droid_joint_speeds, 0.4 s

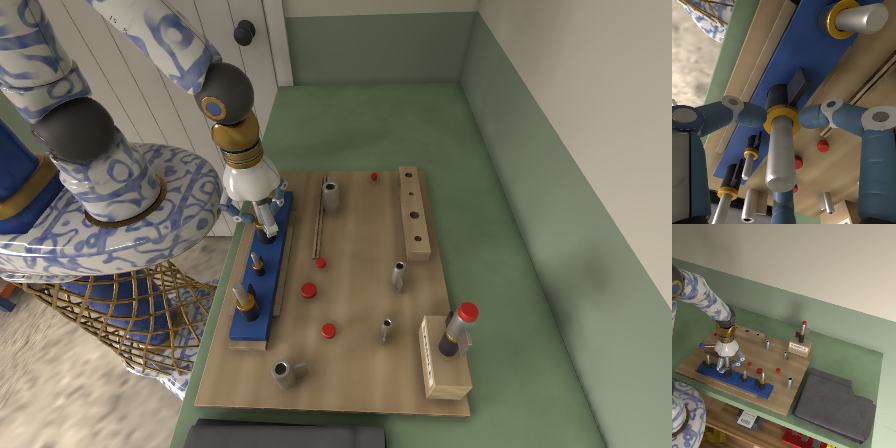R joints 31 9 19 135 -5 37 -8, 362 -66 935, 0 0 -100, 100 0 0, 30, tips 0 -25 133, 19 12 133, -19 10 133. Torso joints 535. Base. Camera 532 -466 1402, -6 64 -76, 100 4 -4

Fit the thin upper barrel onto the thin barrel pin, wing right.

[0.04, -0.23, 0.01, -0.09, 0.14, 0.31, -0.14, 0.70, 0.000, -0.009, 0.000, 0.011, 0.005, 0.000, -0.011, 0.007, 0.000, 0.000, 0.000, 0.000, 0.000]
